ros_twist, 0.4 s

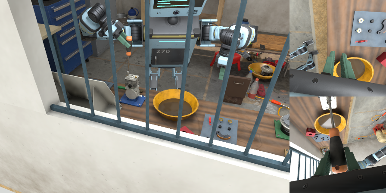R 516 -254 358, 14 71 -69, -98 20 0, 33. L 597 220 213, 1 0 -100, 87 -50 1, 16. Base. Camera 1619 -160 846, -80 -1 -60, -1 100 -1

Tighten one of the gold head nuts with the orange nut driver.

right_twist: {linear: {x: -0.002, y: -0.015, z: 0.000}, angular: {x: 0.00, y: 0.00, z: 0.00}}
right_gripper: {position: 0.000}
left_twist: {linear: {x: 0.000, y: 0.000, z: 0.000}, angular: {x: 0.00, y: 0.00, z: 0.00}}
left_gripper: {position: 0.016}
cmd_vel: {linear: {x: 0.000, y: 0.000}, angular: {z: 0.000}}
